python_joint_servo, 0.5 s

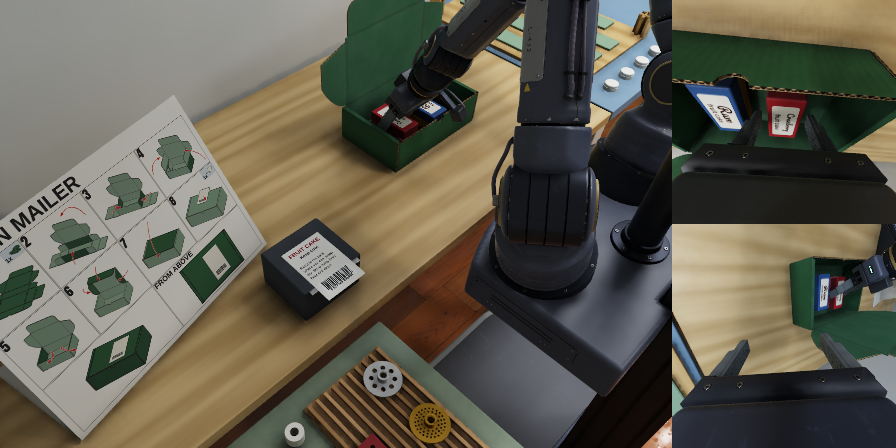R joints 9 37 -14 77 23 74 -29, 527 -269 145, 0 57 -82, 0 82 57, 102. L joints -57 55 -37 111 -21 7 52, 488 20 48, 47 0 -88, 0 100 0, 62. Torso joints 492. Base. Camera -149 773 808, 49 -45 -74, -68 -73 0
right.servo_j([0.164, 0.653, -0.249, 1.336, 0.408, 1.289, -0.513])
right.gripper.move(0.102)
left.servo_j([-0.990, 0.956, -0.643, 1.943, -0.364, 0.125, 0.914])
left.gripper.move(0.062)
torso.move(0.492)
base.move(0.000, 0.000, 0.000)

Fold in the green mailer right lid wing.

right.servo_j([0.163, 0.653, -0.249, 1.337, 0.408, 1.287, -0.513])
left.servo_j([-0.977, 0.827, -0.607, 1.926, -0.377, 0.269, 0.861])
